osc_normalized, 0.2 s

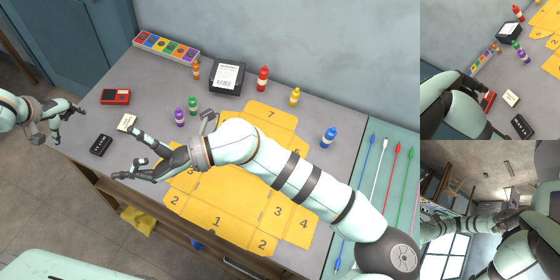R 321 151 440, -30 86 41, -62 15 -77, 61, tips 13 -11 103, 13 89 104, 5 37 63. L 386 408 272, 0 0 -100, -100 0 0, 61, tips 13 11 103, 13 -89 104, 5 -37 63. Base. Camera 167 -96 903, 46 24 -86, 44 -90 -1

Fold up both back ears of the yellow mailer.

[0.397, -0.053, 0.175, 0.073, 0.910, -0.167, -0.50, 0.000, 0.000, 0.000, 0.000, 0.000, 0.000, 0.000, 0.000, 0.000, 0.000, 0.000, 0.000, 0.000, 0.000, 0.000, -0.50, 0.000, 0.000, 0.000, 0.000, 0.000, 0.000, 0.000, 0.000, 0.000, 0.000, 0.000, 0.000]
